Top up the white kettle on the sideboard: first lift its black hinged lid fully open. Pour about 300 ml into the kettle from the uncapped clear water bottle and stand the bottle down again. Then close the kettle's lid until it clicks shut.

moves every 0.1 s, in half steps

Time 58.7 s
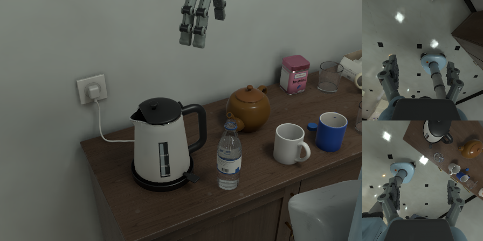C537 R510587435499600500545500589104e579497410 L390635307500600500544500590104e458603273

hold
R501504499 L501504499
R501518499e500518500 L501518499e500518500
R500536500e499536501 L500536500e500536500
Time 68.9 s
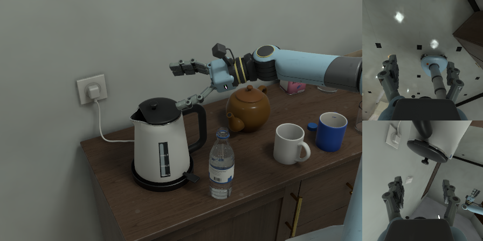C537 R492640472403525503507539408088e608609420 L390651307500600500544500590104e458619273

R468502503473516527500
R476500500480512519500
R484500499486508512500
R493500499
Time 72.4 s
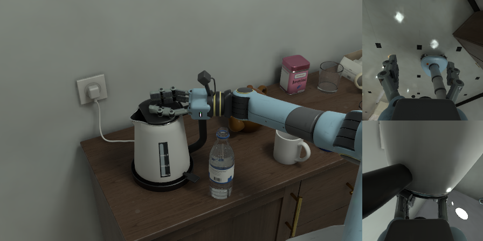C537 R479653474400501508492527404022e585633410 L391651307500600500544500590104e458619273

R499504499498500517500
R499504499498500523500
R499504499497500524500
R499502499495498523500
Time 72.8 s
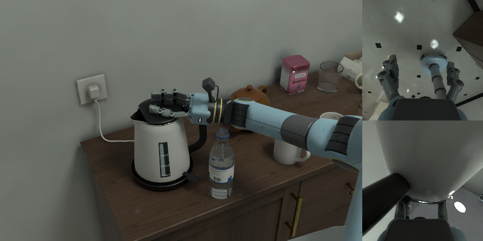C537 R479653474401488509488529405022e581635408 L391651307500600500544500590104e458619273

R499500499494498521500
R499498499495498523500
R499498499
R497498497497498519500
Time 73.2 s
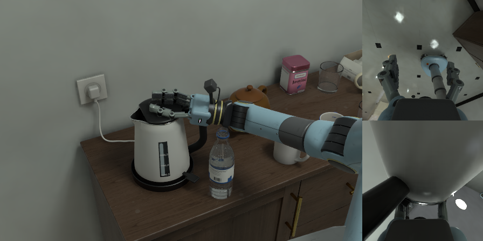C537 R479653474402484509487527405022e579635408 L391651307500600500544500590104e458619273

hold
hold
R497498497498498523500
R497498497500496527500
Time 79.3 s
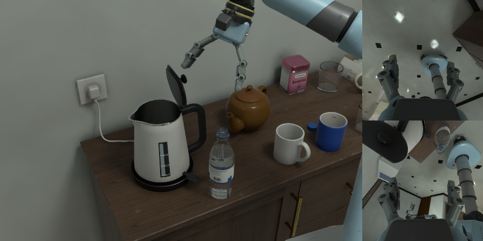C537 R514625455463589473588525460104e599597428 L390651307500600500544500590104e458619273

R509510487533484487500
R507510487533484487500
R508512488533482487500
R508514488533482487500
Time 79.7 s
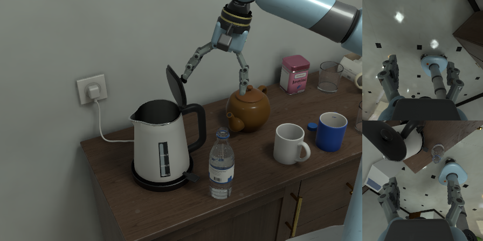C537 R515628453474596493595524478104e601595428 L390651307500600500544500590104e458619273

R509516490532482489500
R509516490532482489500
R508516488534482490500
R508518488534482490500
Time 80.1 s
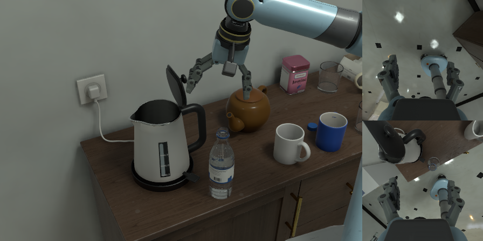C537 R517632451482597514598519496104e604594427 L390651307500600500544500590104e458619273

R508522488534480490500
R508524488531478490500
R508526488529478492500
R511528488531478493500
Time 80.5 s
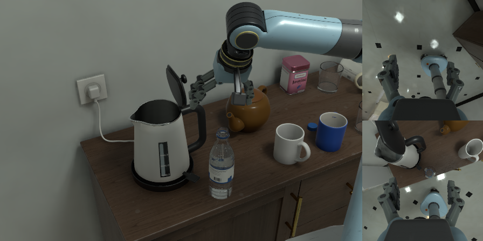C537 R519637449485593534598511514104e607594426 L390651307500600500544500590104e458619273

R509530487531476493500
R511534485529476492500
R511540485528476493500
R511546485529474494500
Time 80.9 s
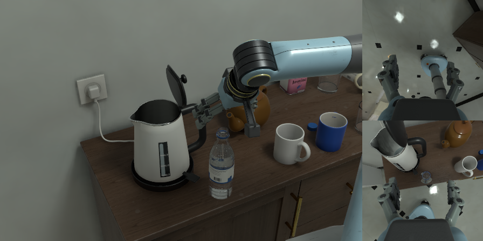C537 R521645446482584551595500532104e611594424 L390651307500600500544500590104e458619273

R512552484530472497500
R515566481528476504500
R517582478527482512500
R520590478526494519500
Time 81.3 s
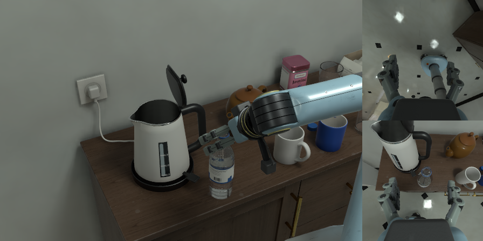C537 R524659442471571564588494547104e619606415 L390651307500600500544500590104e458619273

R522588479522508523500
R521574484518514522500
R514554488512512514500
R508532494507508507500
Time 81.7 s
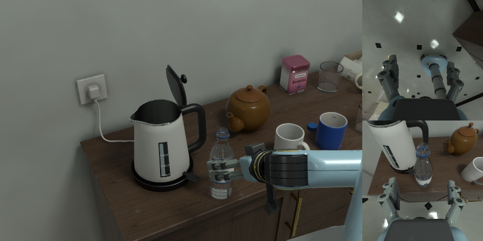C537 R528674439466558575591500541104e626632387 L391651307500600500544500590104e458619273

R503514497
hold
hold
R498508509500500500480
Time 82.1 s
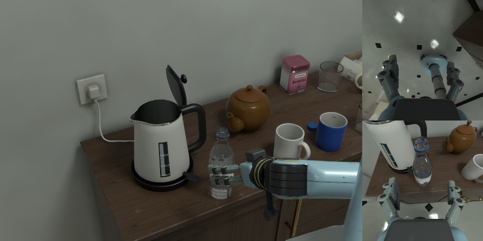C537 R528676438467556576592500540104e625635383 L390651307500600500544500590104e458619273

R494520519
R486536536
R481546550
R478546553
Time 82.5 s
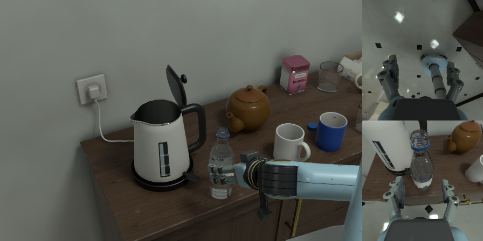C537 R525683446467556576592500540084e621639383 L390651307500600500544500590104e458619273

R479538549
R483530539
R487522532
R492514520
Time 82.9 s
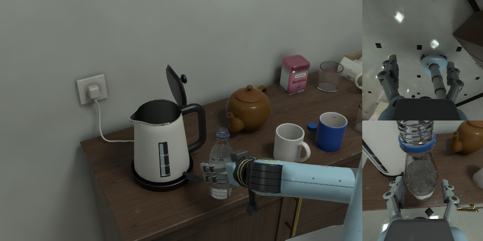C537 R522690454467556576592500540084e614642383 L390651307500600500544500590104e458619273

R495508512
R499504504
hold
hold
R500500500500500500476
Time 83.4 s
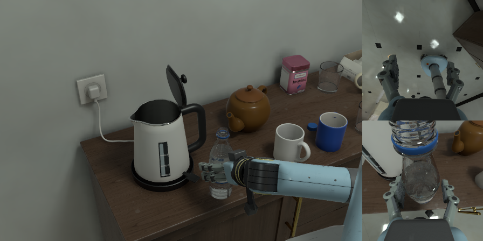C537 R521691456467556576592500540084e613643384 L390651307500600500544500590104e458619273

hold
R500498500
hold
hold
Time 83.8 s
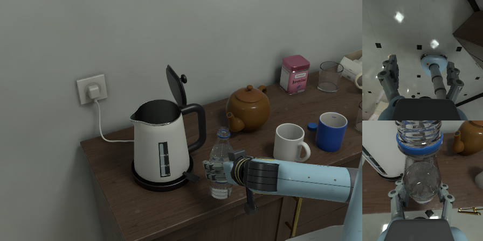C537 R521691456467556576592500540061e613643384 L390651307500600500544500590104e458619273

hold
hold
hold
R500496500
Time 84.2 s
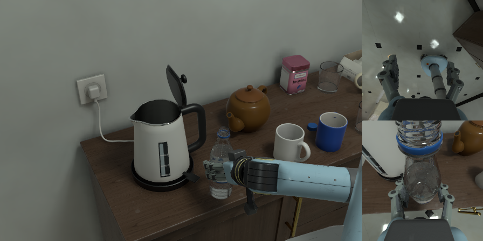C537 R521691456467556576592500540061e613643384 L390651307500600500544500590104e458619273

R500490500
R500472497
R498448496
R491434481493498505500 L501498499
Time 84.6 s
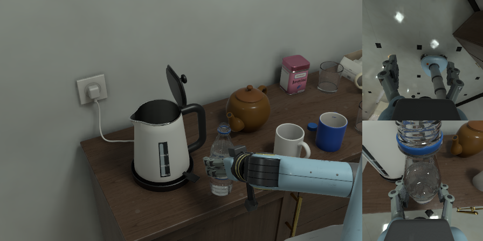C537 R521686456467556576592500540061e614640387 L390651307500600500544500590104e458619273

R480430457483494509500
R460440449475492512500
R432456459471492517500
R407470474470492521500
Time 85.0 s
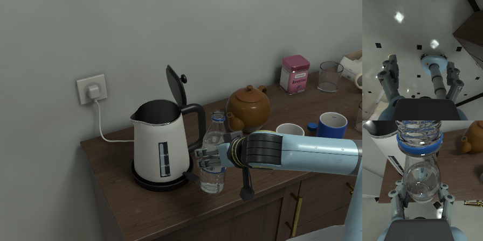C537 R513675447459564564589515543061e614635394 L391651307500600500544500590104e458619273

R392476488468492523500
R388474498471492522500
R387470502474492522500
R387468505477494522500
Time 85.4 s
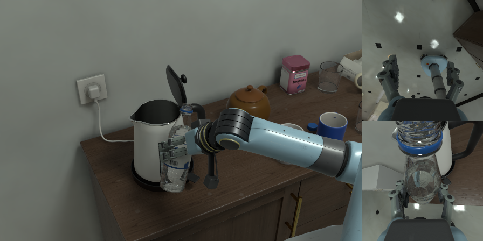C537 R490670446446569548583537542061e596643395 L390651307500600500544501590104e458619273

R387464510478494521500
R396462513478494521500
R407460515477494522500
R431466513473496524500
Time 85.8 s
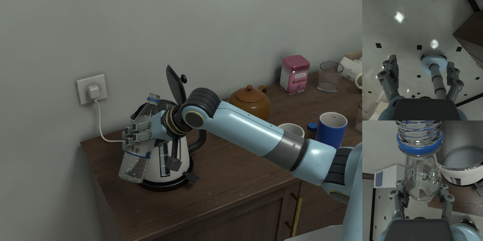C537 R468664449434567534575555537061e576644397 L390651307500600500544501590104e458619273

R461476510470498524500
R486484506474498520500
R499488504482500513500
R501490501490500507500
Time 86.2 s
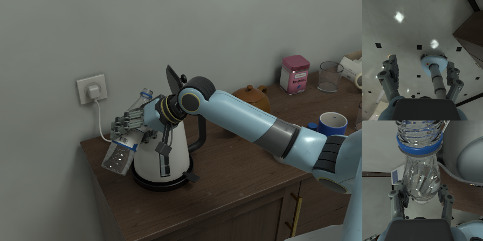C537 R463661451425563521566570527061e574641401 L391651307500600500544500590104e458619273

R501494499496500504500
hold
hold
hold
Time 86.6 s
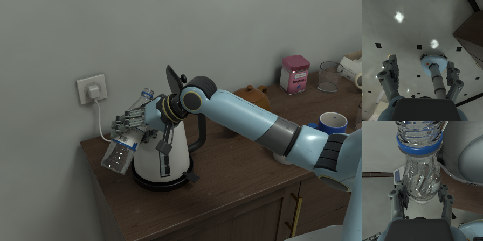C537 R463661451424562520565571525061e575641402 L390651307500600500544500590104e458619273

R498494496493500505500
R497490492486500509500
R495486487477500514500
R492484485470500518500
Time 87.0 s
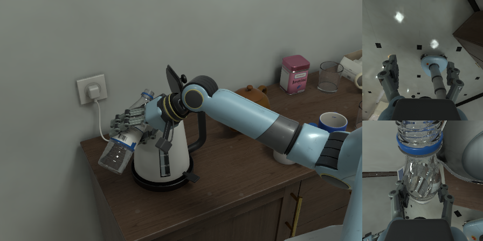C537 R462659450421559514561577518061e576640403 L390651307500600500544500590104e458619273

R492482485468500520500
R495480487468500520500
R497478489468500520500
R497478492468500520500
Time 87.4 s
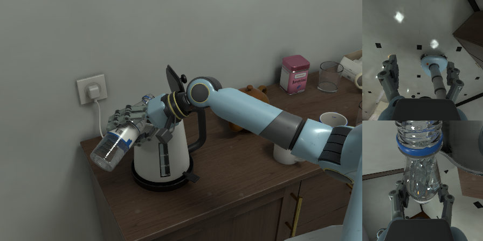C537 R460656447413549502549587499061e578638405 L390651307500600500544500590104e458619273

R498484496475500515500
R501488499485500511500
R501490499490500507500
R501492499493500505500
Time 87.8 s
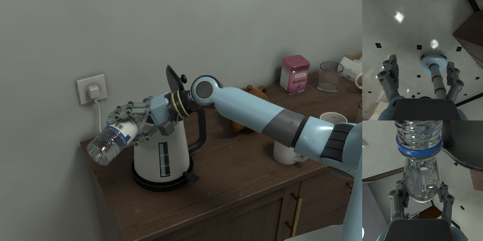C537 R460654447409541495541590487061e579637406 L390651307500600500544500590104e458619273

hold
R501496499497500500500
R501496499497500503500
R501496499497500503500
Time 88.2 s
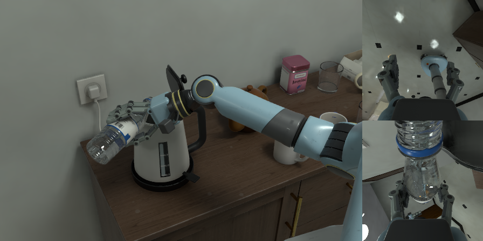C537 R460653447408540494540590484061e579637406 L390651307500600500544500590104e458619273

R501496499
R501496499497500500500
R501496499497500503500
R501496499497500503500
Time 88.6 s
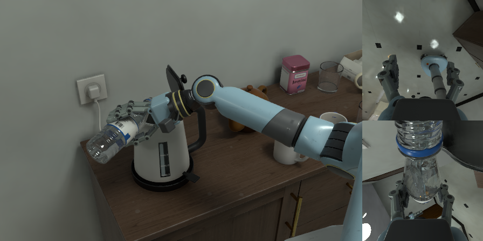C537 R460653447408539494539590483061e579637406 L390651307500600500544500590104e458619273

hold
R501494499497500500500
R501494499497500503500
R501496499497500503500
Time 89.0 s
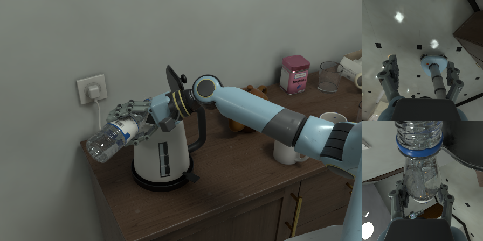C537 R460652447408537493538591481061e579637406 L390651307500600500544500590104e458619273

hold
R501494499497500500500
hold
R501494499497500503500
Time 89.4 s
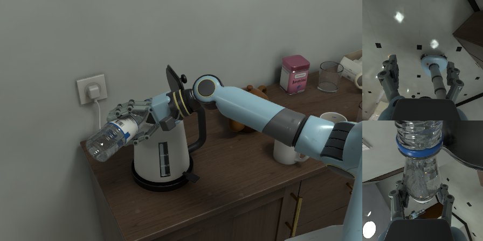C537 R460652447407537492538590480061e579637406 L390651307500600500544500590104e458619273

hold
R501496499499500501500
R501494499499500501500
R501494499497500503500
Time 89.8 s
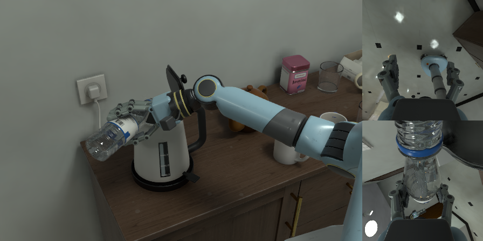C537 R460652447407536492536591479061e579637406 L390651307500600500544500590104e458619273

hold
R501496501497500500500
R500496500497500500500
R501496499
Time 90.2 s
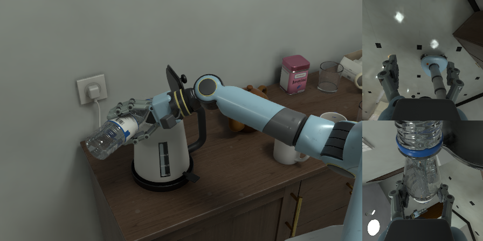C537 R460651447407535491536590477061e579637406 L390651307500600500544500590104e458619273

R501496499497500503500
hold
R501496499499500501500
R501494499499500501500
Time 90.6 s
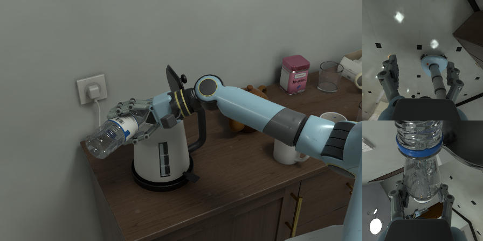C537 R460651447406533491535591476061e579637406 L390651307500600500544500590104e458619273

hold
R503496500499500501500
R500496500496500502500
R500496500
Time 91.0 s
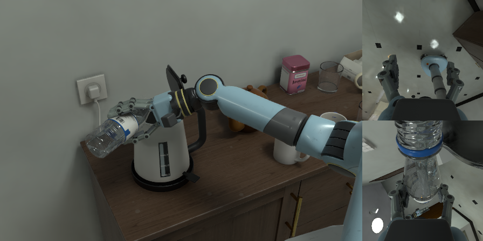C537 R460651447406532490534590474061e579636406 L390651307500600500544500590104e458619273

R501496499499500501500
R501494499499500501500
hold
R501496499499500501500
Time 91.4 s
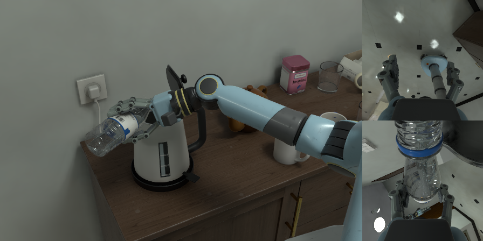C537 R460650447406532490533590473061e579636407 L390651307500600500544500590104e458619273

R501496499497500503500
hold
R501496501499500501500
R501496501499500501500
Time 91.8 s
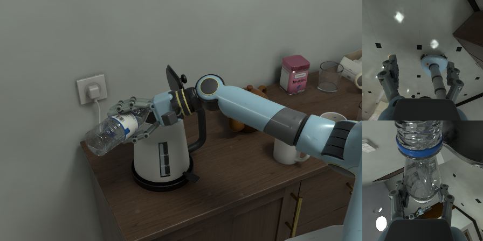C537 R460650447405530489532590472061e579636407 L390651307500600500544500590104e458619273

R501494499497500500500
R501496499496500502500
R501496499
R503496500499500501500
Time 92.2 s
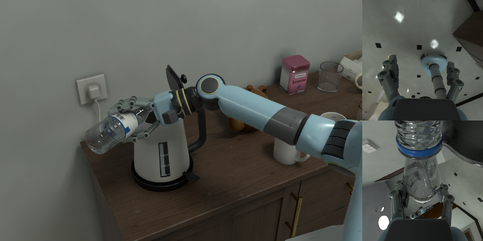C537 R460649447405529489531590470061e579636407 L390651307500600500544500590104e458619273

hold
hold
hold
hold
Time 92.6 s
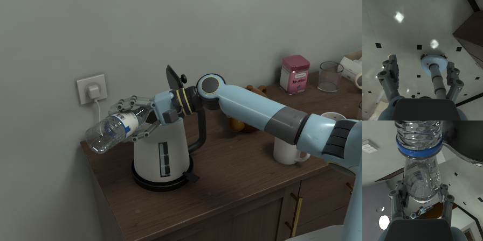C537 R460649447405529489531590469061e580636407 L390651307500600500544500590104e458619273

hold
hold
R500504497506500497500
R500512497515500492500
